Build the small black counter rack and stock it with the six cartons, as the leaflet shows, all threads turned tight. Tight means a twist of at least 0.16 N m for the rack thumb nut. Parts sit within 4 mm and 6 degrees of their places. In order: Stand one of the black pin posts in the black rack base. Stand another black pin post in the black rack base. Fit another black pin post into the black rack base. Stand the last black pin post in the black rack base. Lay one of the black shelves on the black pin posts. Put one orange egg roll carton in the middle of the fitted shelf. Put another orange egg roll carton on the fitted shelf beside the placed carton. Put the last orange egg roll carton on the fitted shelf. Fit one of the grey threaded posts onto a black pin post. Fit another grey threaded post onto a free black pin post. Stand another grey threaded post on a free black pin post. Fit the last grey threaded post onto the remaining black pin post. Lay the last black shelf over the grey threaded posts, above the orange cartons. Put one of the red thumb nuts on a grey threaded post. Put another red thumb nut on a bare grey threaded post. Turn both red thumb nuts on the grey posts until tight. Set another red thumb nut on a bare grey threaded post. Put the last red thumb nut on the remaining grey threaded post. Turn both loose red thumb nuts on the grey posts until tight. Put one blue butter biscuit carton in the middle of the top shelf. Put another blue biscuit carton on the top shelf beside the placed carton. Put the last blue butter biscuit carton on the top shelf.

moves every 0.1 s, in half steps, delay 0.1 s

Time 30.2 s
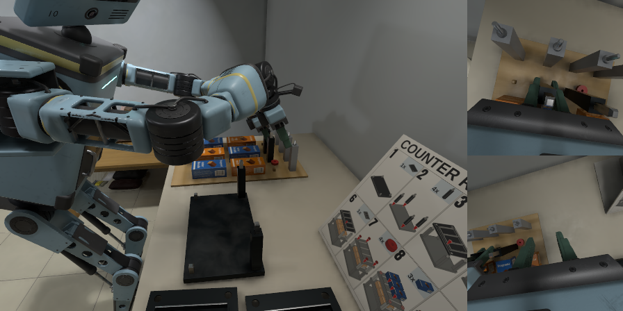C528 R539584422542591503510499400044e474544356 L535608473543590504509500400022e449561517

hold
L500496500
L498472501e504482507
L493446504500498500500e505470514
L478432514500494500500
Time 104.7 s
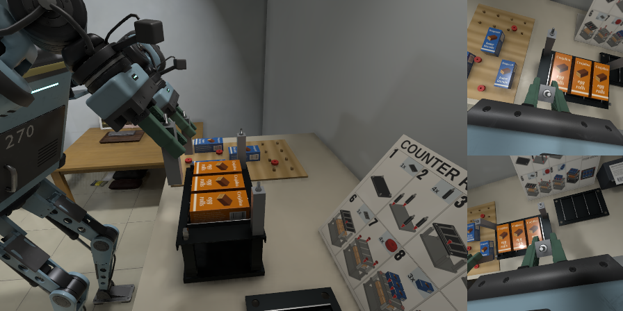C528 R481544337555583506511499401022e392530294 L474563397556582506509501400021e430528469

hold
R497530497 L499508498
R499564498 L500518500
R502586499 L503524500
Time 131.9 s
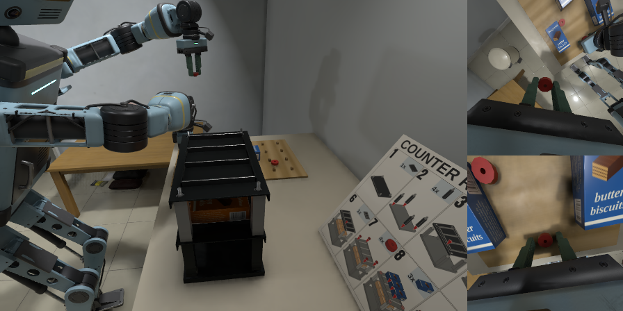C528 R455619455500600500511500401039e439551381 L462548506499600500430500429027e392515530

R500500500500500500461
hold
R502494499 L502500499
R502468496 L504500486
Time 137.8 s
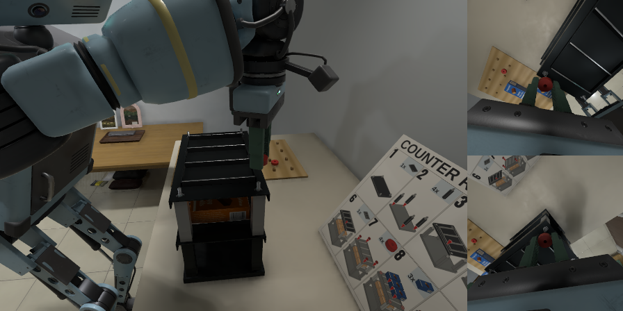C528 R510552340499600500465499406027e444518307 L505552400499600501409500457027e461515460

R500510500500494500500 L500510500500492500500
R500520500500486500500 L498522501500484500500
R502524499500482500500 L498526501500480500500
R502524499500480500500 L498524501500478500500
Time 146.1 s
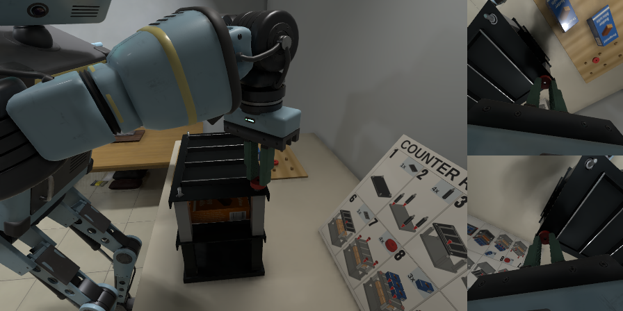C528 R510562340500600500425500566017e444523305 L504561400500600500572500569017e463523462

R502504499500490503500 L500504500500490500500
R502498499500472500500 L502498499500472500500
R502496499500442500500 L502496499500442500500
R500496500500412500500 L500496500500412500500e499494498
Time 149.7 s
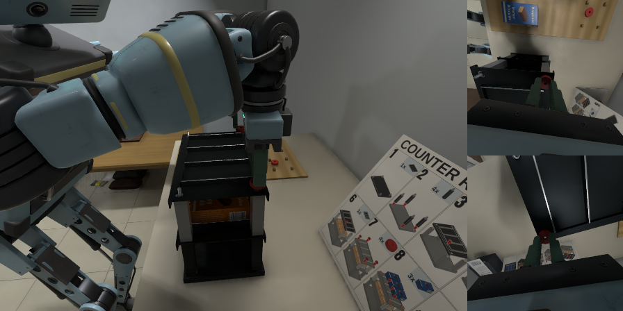C528 R510562340500600499528501596017e444525305 L504561400499600500593501464017e462518463

R500510500501610502500e497496497 L500510500500610500500e504504502
R501510502501610502500 L502510499500610500500e503510500
R501510502501610502500 L503510500501612502500e502508499
R501510502501612502500 L503510500501612502500e502508499
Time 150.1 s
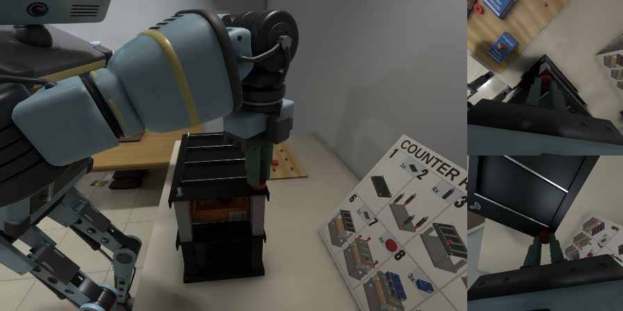C528 R510562340500600499584501554017e444524305 L504561400500600500546500411017e462519463

R503510500501610502500 L502510499501610502500e502510499
R503510500501610502500 L500510500501610502500e501510502
R503510500501610502500 L500510500501610502500e501510502
R503510500501610502500 L502510499501610502500e500510503
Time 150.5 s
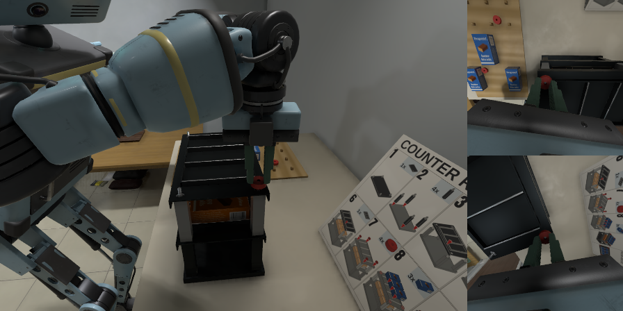C528 R510562340499600499594501465017e444524305 L504561400500600500457500410017e462520463

R503510500501610502500 L502510499501610502500e500510503
R503510500500610500500 L500510500501612502500e501508502
R503510500500610500500 L503510500501612502500e500508503
R502510499501612502500 L503510500500610503500e502508499
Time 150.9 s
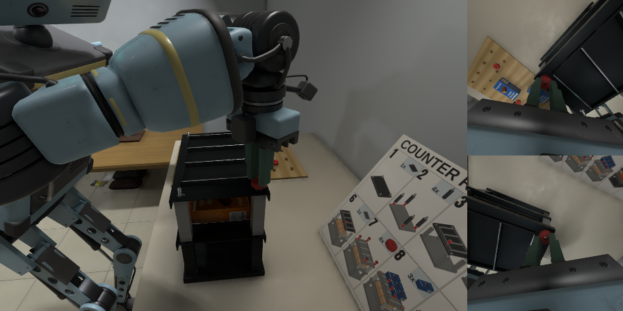C528 R510562340499600499548500412017e444524305 L504561400500600500408500461017e462521463

R502510499501612502500 L500510500501610502500e503508497
R502510499501610502500 L500510500501610502500e500508503
R502510499501610502500 L500510500501610502500e500506503
R503510500501610502500 L500510500501610502500e500506503
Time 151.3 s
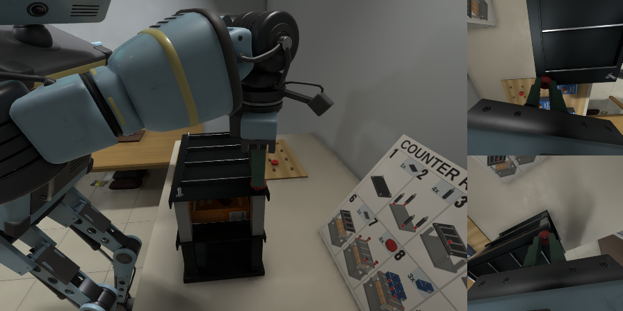C528 R510562340500600500468500405017e444524305 L504561400500600500409500541017e462521463

R503510500501610502500 L501510502501610502500e501510502
R502510499501610502500 L503510500501610502500e502510499
R502510499501610502500 L503510500501610502500e502510499
R502510499501612502500 L500510500501612502500e500506503
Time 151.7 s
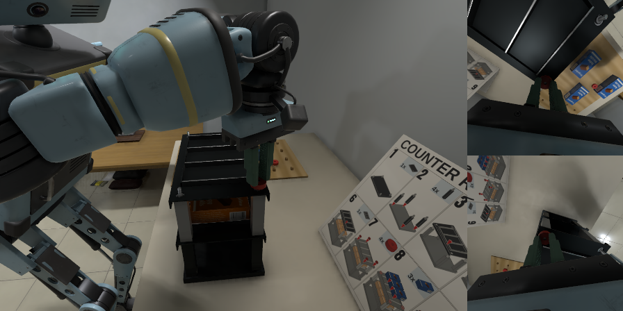C528 R510562340499600500409499459017e444523305 L504561400500600500468500595017e463522462

R502510499501612502500 L500510500501610502500e502504499
R502510499500610503500 L501510502501610502500e501508502
R502510499500610503500 L501510502501610502500e501510502
R502510499500608500500 L501510502501608502500e500506503
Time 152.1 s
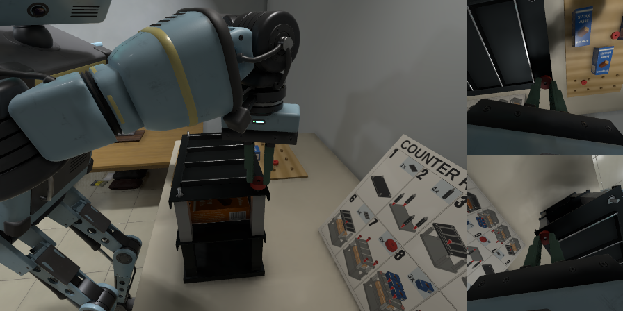C528 R510562340499600500408499539017e444523305 L504561400500600500547500588017e463523462

R502510499500574500500 L501510502501574502500
L501510502501530502500
hold
hold
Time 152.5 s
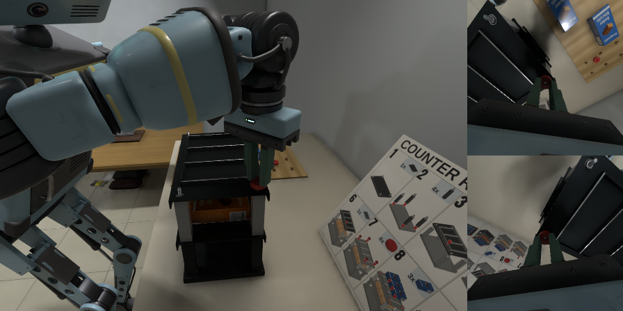C528 R510562340500600500425500566017e444523305 L504561400500600500573500568017e463523462

R502504499500486500500 L502504499500486500500
R502498499500466500500 L502498499500464500500
R502496499500436500500 L501496502501434502500
R500496500500410500500 L500496500500410500500e500494497
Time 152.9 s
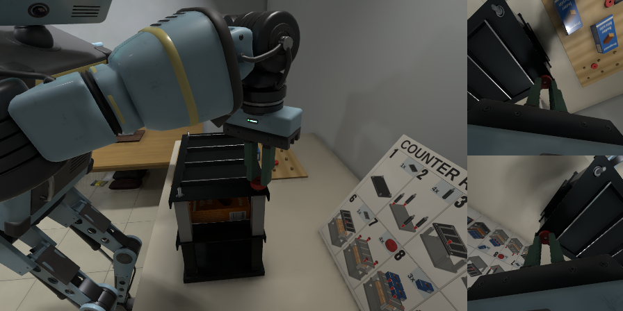C528 R510561340499600500410499543017e444523305 L504561400499600500551500586017e463523462

R498500501500398500500 L500500500500398500500
R500500500499396498500 L498500501500396500500
R500502500499396498500e500498500 L500502500500396500500e500494500
R500502500500396500500 L500502500500396500500
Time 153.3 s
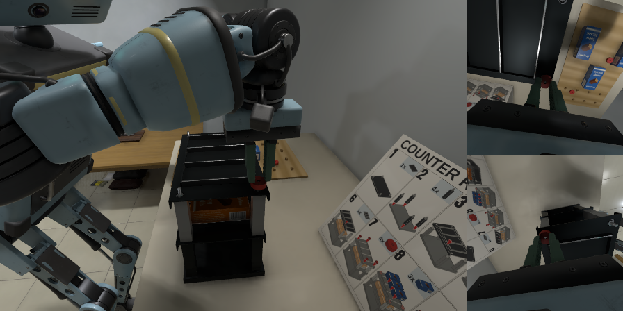C528 R510561340499600499406499466017e444524305 L504561400499600500475500597017e462522462

R500500500500394500500 L500500500500394500500
R500502500500396500500 L500502500500394500500
R500500500500396500500e500498500 L500500500500396500500e500496497
R500500500499394498500 L500500500500396500500
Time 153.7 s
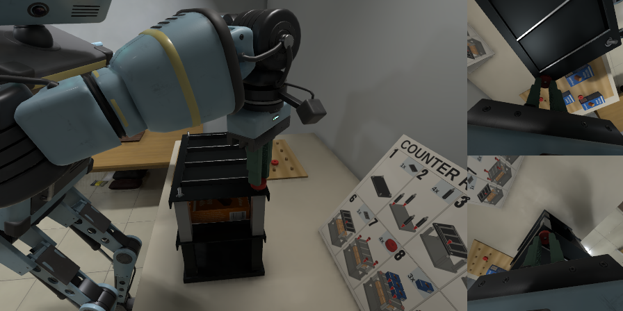C528 R510561340499600500459499409017e444524305 L504561400499600500413499549017e462521462

R500500500499396498500 L500500500500396500500e500492497
R500502500500396500500 L500502500500394500500
R500500500500394500500e501498502 L500500500500394500500
R500500500500394500500 L500500500500396500500
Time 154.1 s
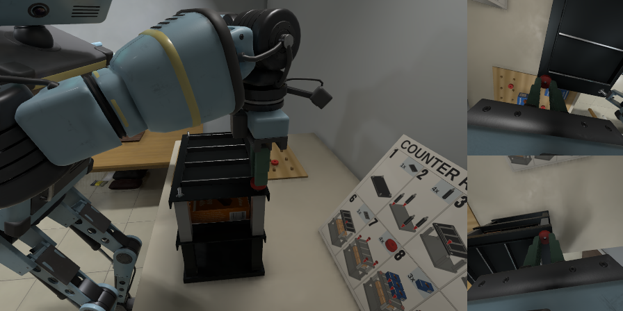C528 R510561340499600500546500411017e444524305 L504561400500600500407500462017e462520462

R500500500500396500500 L500500500500396500500e500496497
R500502500500396500500 L500502500500396500500
R500502500500396497500e499498498 L500500500500396500500e501492502
R500502500500396497500 L500500500500394500500
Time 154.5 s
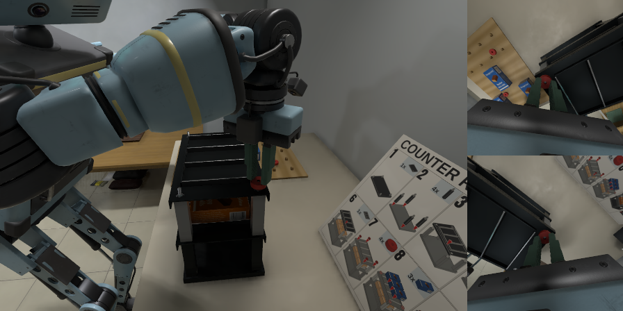C528 R510561340499600500592501461017e444524305 L504561400499600501453500412017e462520462

R500500500499394498500 L500500500500394500500
R500500500500394500500 L500502500500396500500e498496501
R500500500500396500500 L500500500500396500500
R500500500500396500500e501498502 L500498500500396500500
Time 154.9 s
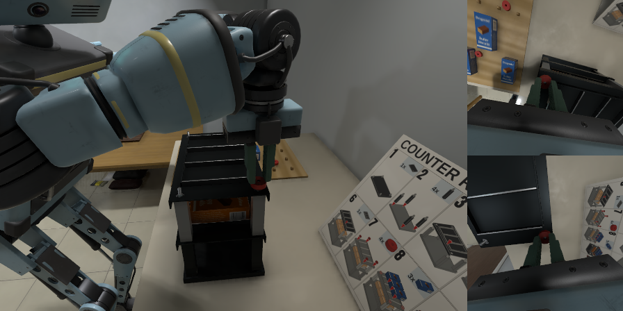C528 R510561340499600500592501539017e444525305 L504561400499600501531501405017e462519462

R500502500499394498500 L500500500500394500500e498496501
R500500500499394498500 L500500500500394500500
R500498500500396500500 L500498500499396498500e498490504
R500504500500396500500 L500504500500396500500
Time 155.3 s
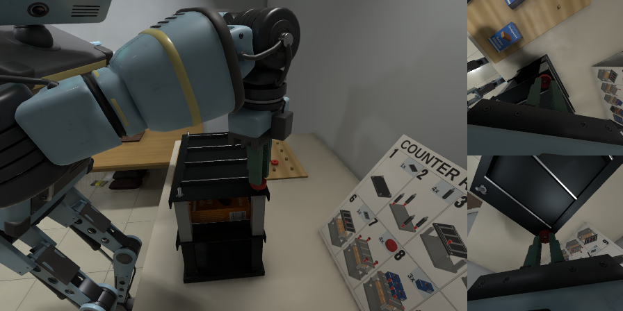C528 R510561340499600499535501594017e444525305 L504561400499600500590501457017e462517463

R501500502502396499500 L501500502500396500500
R500502500500402500500 L500504500500402500500e498492501
R500506500500440500500 L500508500500438500500
R500512500500488500500 L500512500500486500500
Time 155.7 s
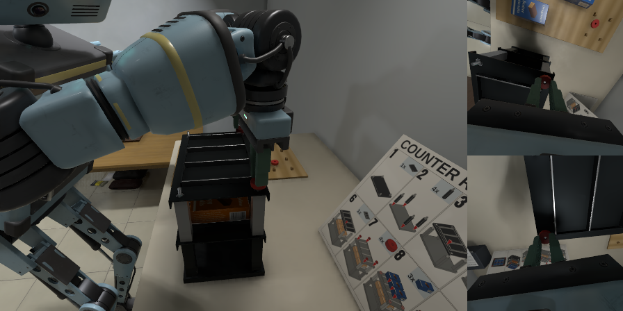C528 R510562340499600500471500596017e445526305 L504561400499600500598501522017e461516463

R500510500500542500500e495498494 L500510500500544500500
R502510499500586500500 L500510500500588500500
R502510499501606502500 L500510500501606502500
R502510499501610502500 L500510500501610502500
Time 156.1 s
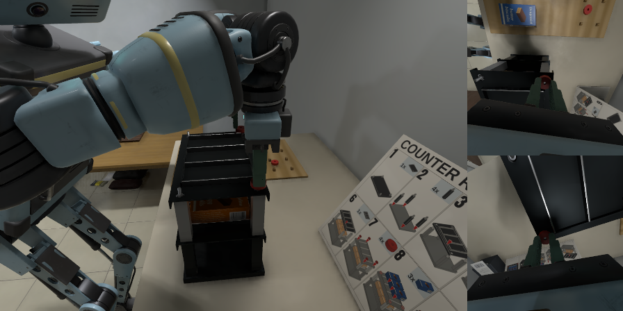C528 R510562340500600500522500598017e444525305 L504561400500600500595500470017e462518463

R502510499500612503500e499502498 L500510500501612502500e500508500
R500510500501610502500e499500498 L500510500501610502500e503504500
R502510499501610502500e499502498 L501510502501610502500e503508503
R502510499501610502500e499502498 L501510502501610502500e504510502
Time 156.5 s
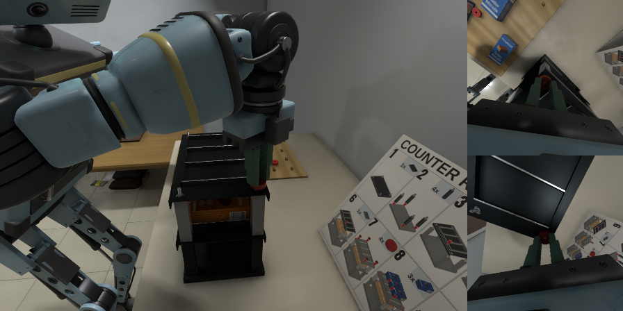C528 R510562340500600500586500550017e444525305 L504561400500600500542500409017e462519463

R502510499501610502500e497502497 L501510502501610502500e504510499
R502510499501612502500 L501510502501610502500e503508497
R502510499500612503500 L501510502501610502500e503508497
R502510499500610503500 L501510502501610502500e502506499
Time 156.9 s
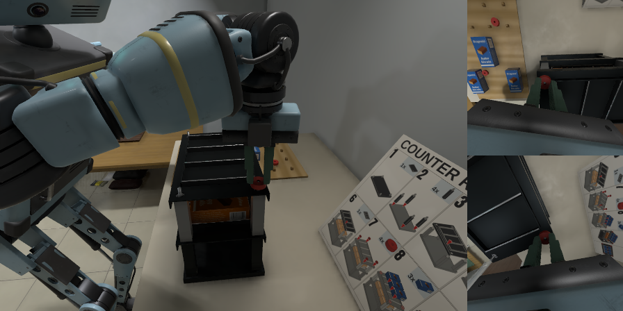C528 R510562340499600500595501470017e444525305 L504561400499600500462500407017e462520463

R502510499501610502500 L501510502501610502500
R502510499501610502500 L501510502501612502500
R502510499500610503500 L503510500500612500500
R502510499500612503500e499502498 L503510500500610500500
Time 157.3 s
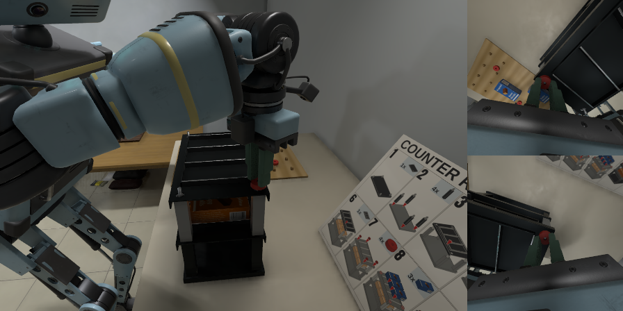C528 R510562340499600500544500410017e444525305 L504561400499600500406499465017e462521463

R502510499501612502500e497500497 L501510502503610500500e501504502
R502510499501610502500e497502497 L503510500503610500500e500502500
R502510499501610502500e499502498 L503510500501610502500e501506502
R502510499500610503500e499502498 L503510500500610500500e501508504
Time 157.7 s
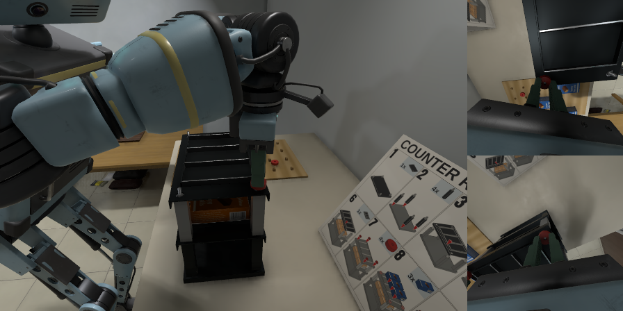C528 R510562340500600500464500407017e444524305 L504561400499600500410499544017e462521462

R502510499500610503500e499502498 L503510500500610500500e503508500
R502510499501610502500e500504497 L503510500501612502500e500508500
R502510499501612502500e500504497 L502510499501612502500e500506500
R502510499501612502500e499502498 L502510499500610500500e503506503
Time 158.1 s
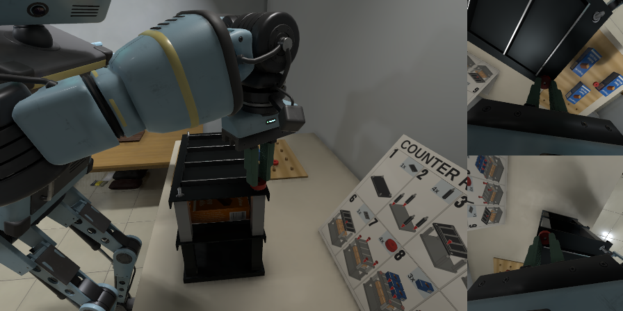C528 R510562340499600500407499463017e444524305 L504561400499600500472499596017e462522462

R502510499500610500500e499502498 L502510499500610500500e503508503
R502510499500610500500e499502498 L502510499501610502500e503508497
R502510499501610502500e500504500 L502510499501610502500e503508497
R502510499501604502500e500504500 L502510499500604503500e501506502
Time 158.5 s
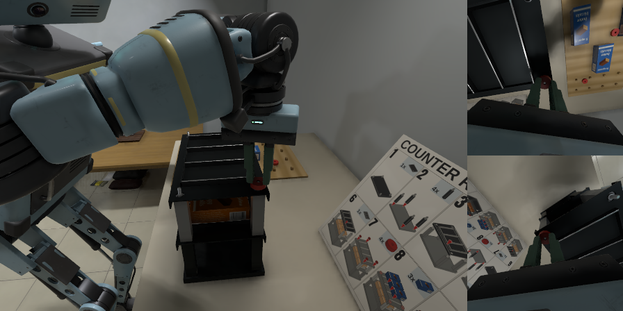C528 R510562340500600500410500543017e444524305 L504561400500600501551500586017e463522462

R502510499501566502500 L502510499498566501500
L500510500500524500500
hold
hold
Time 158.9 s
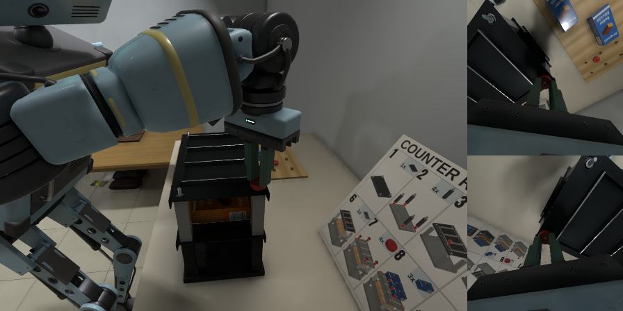C528 R510562340500600500425500567017e444524305 L504561400500600500573500568017e463522463

R502504499500486500500 L502502499501486502500
R502498499500466500500 L502496499501466502500
R502496499500436500500 L502496499500436500500
R500496500500408500500 L500498500500408500500
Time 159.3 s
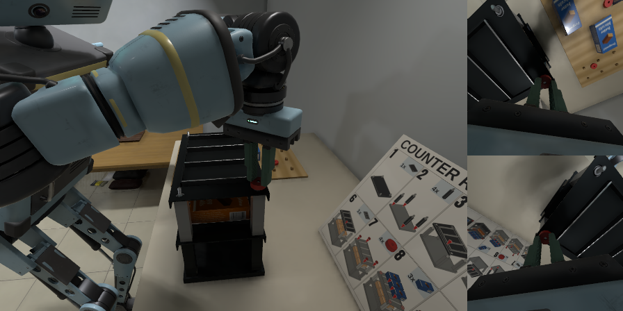C528 R510562340499600500410500544017e444524305 L504561400499600501552500586017e463522462

R498500501500398500500e498496501 L498500501500398500500e498494504
R500502500500396500500 L500500500500396500500
R500500500499396498500 L500500500500396500500
R500502500499394498500 L500502500500396500500
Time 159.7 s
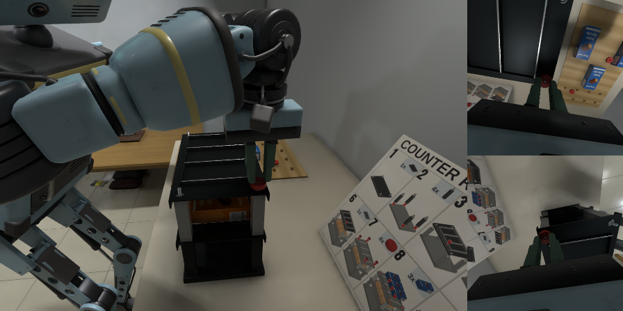C528 R510562340499600500406499467017e444524305 L504561400499600500475499597017e462522462

R500500500500394500500e500498500 L500500500500394500500e498494501
R500500500500396500500 L500502500500394500500
R500500500500396500500 L500500500502396499500
R500502500500394500500 L500500500500396500500
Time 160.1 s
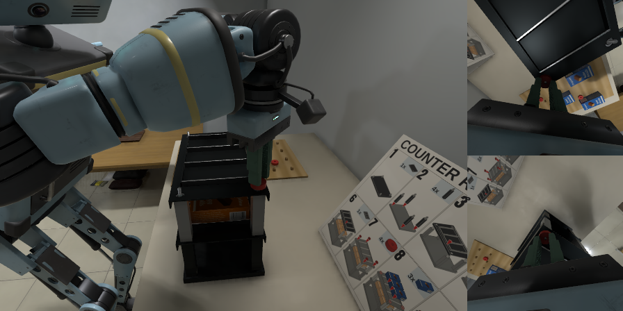C528 R510561340499600500459499409017e444524305 L504561400499600500413499549017e462521462

R500502500499394498500e499498498 L500500500500396500500e498494501
R500500500499394498500 L500502500500394500500
R500500500500396500500 L500500500500396500500
R500502500500396500500 L500502500500396500500e498492501
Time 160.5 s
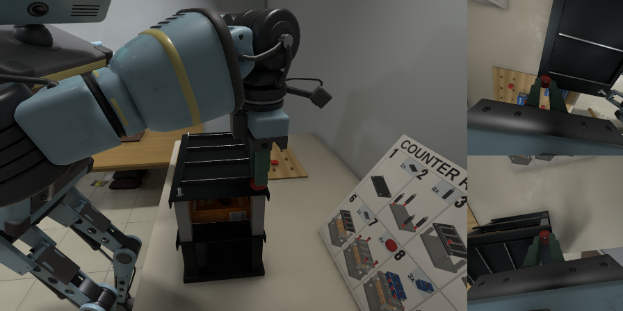C528 R510561340499600500537500407017e444525305 L504561400499600500404499472017e462521462

R500500500500396500500e500500500 L500500500500394500500
R500500500500394500500 L500500500500394500500
R500500500502394499500e499496498 L500500500500396500500
R500502500499396498500 L500502500500396500500
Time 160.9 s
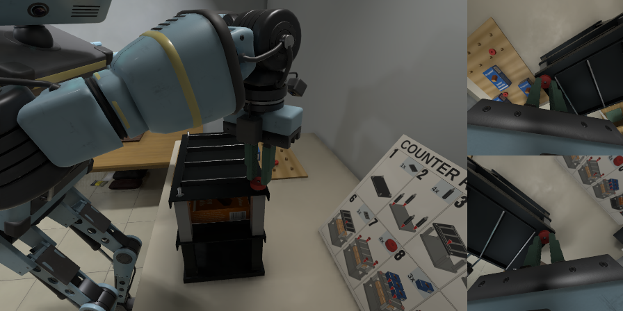C528 R510562340499600500593501462017e444525305 L504561400499600500453500412017e462519462

R500500500499396498500 L500500500500396500500
R500502500500396500500 L500502500500396500500
R500500500500396500500e500498500 L500500500500396500500e499492498
R500500500500394500500 L500500500500396500500
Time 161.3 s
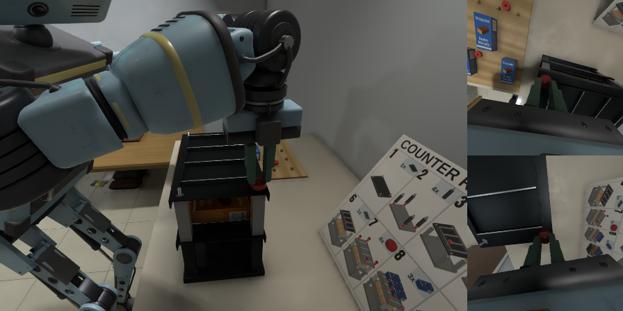C528 R510562340499600500592501540017e444525305 L504561400499600500531501405017e462518462

R500500500502394499500 L500498500500394500500
R500500500500396497500 L500500500500394500500
R500500500499396498500e499496498 L500502500500396500500e496490501
R500502500500394500500 L500500500500396500500
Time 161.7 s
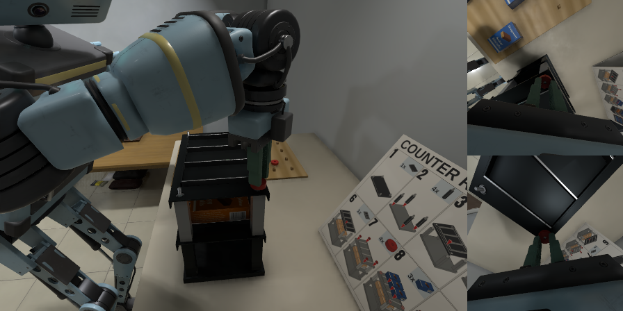C528 R510562340499600499535501594017e444525305 L504561400499600500590501456017e461517462

R500500500500394500500 L500498500500396500500
R500502500500402500500 L500502500502402499500
R500508500500440500500 L500508500502438499500
R500514500500488500500e495500494 L500512500500486500500
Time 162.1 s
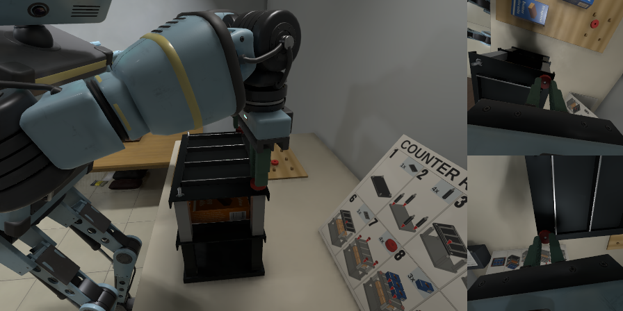C528 R510562340499600500470500595017e445526305 L504561400499600501598501521017e461517462

R500510500500542500500 L500510500500544500500
R502510499500586500500 L500510500500588500500e501504504
R502510499501606502500 L503510500500606500500e501504504
R502510499501610502500 L503510500501610502500e503510497
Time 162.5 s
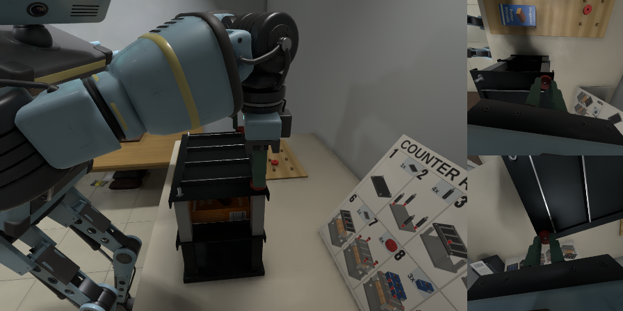C528 R510562340500600500521501598017e444525305 L504562400500600500595500469017e462517463

R502510499501612502500 L503510500501610502500e501512502
R502510499501612502500 L500510500501610502500e503510500
R502510499500610503500 L500510500501610502500e501508502
R502510499500610503500 L501510502501610502500e503512500
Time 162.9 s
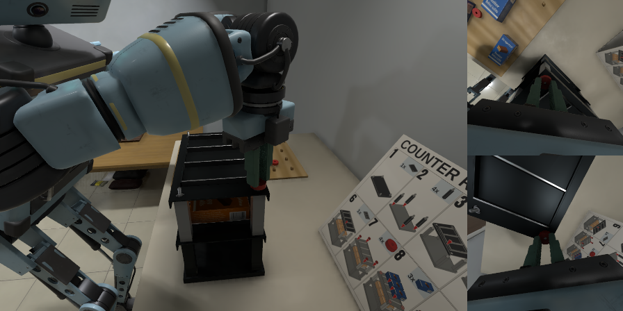C528 R510562340499600499586501551017e444525305 L504562400500600500542500409017e462518463

R503510500501610502500 L503510500501612502500e500508503
R503510500501610502500 L503510500501610502500
R502510499501610502500 L500510500501610502500
R502510499500610500500e499502496 L501510502501610502500
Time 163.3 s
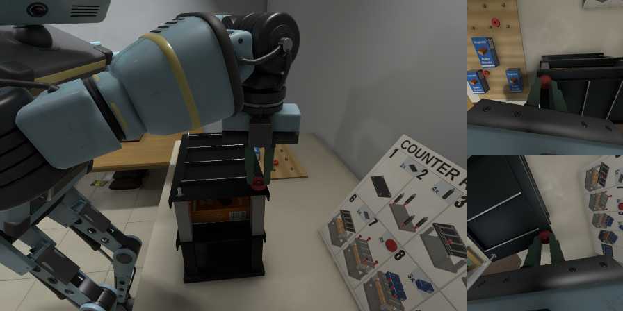C528 R510562340499600500596501471017e444526305 L504562400500600500462500408017e462520463

R502510499501610502500e500500497 L501510502501610502500
R502510499501612502500e503502500 L501510502501610502500
R503510500500610503500e497502500 L503510500501610502500
R503510500501610502500e497500497 L503510500501610502500
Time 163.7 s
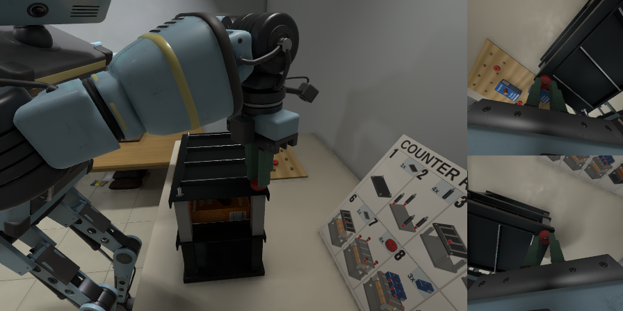C528 R510562340499600500544500410017e444525305 L504562400500600500406500465017e462521463

R502510499501610502500 L503510500501610502500
R500510500501612502500 L500510500500610500500
R501510502501612502500 L500510500500610500500e501502504
R501510502501610502500 L503510500501612502500
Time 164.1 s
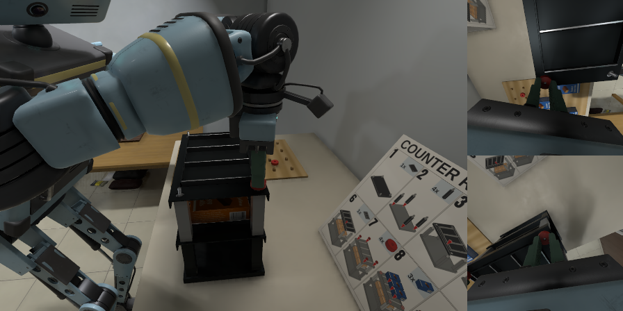C528 R510562340500600499464499407017e444525305 L504562400500600500410500545017e462521463

R502510499501610502500 L503510500501612502500
R502510499501610502500e502500499 L500510500500610500500
R503510500501610502500e499498498 L500510500500610500500e503504503
R503510500501610502500e499500498 L503510500501610502500e498502501
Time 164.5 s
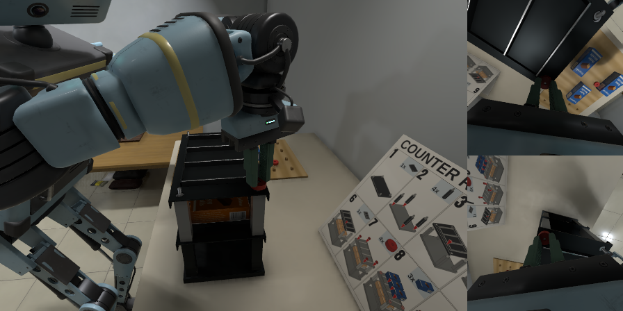C528 R510562340499600499407499463017e444525305 L504562400500600500472500596017e463522463

R503510500501610502500e499502498 L503510500501610502500e502504499
R502510499501610502500e499504498 L500510500501610502500e503506500
R503510497500610500500e500504497 L500510500501610502500e502508499
R504510499500602500500e499502498 L503510500501602502500e502506499
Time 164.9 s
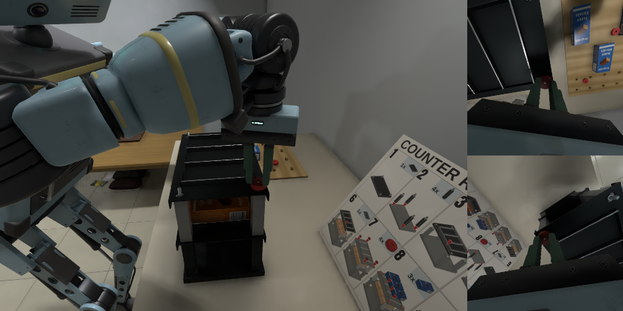C528 R510562340499600500409499543017e444524305 L504562400500600500552500586017e463522462

R503510497500566500500 L503510500501564502500
L500510500501524502500
hold
hold
